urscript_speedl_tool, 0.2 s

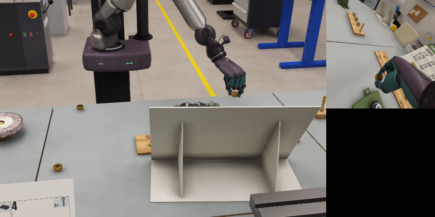R 263 607 1278, 7 100 -6, 76 -9 -64, 9, tips 15 30 124, 15 63 125, 7 45 63, -10 42 56, -22 42 51. Base. Camera 699, 0 47 88, 100 0 0

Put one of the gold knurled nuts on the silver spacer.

speedl(in_tool([-0.125, -0.135, -0.010, 0.21, -0.04, 0.46]), a=5)
rq_move(255)
set_thumb([0.000, 0.000, 0.000])
set_index([0.000, 0.000, 0.000])
set_middle([0.000, 0.000, 0.000])
set_ring([0.000, 0.000, 0.000])
set_little([0.000, 0.000, 0.000])
set_base([0.000, 0.000, 0.00])
